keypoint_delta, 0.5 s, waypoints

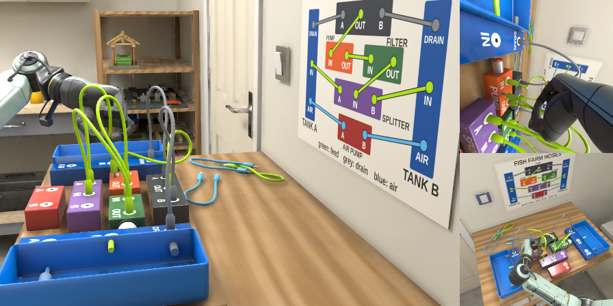R -235 225 965, 36 49 -79, 92 -4 39, 0, tips 24 47 129, 25 62 130, 8 54 76, -13 52 68. Base. Camera 371, 0 25 97, 100 0 0

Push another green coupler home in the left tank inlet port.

R500501500493499497508499503t498491500i498513501m499498513r500496512 B500500500
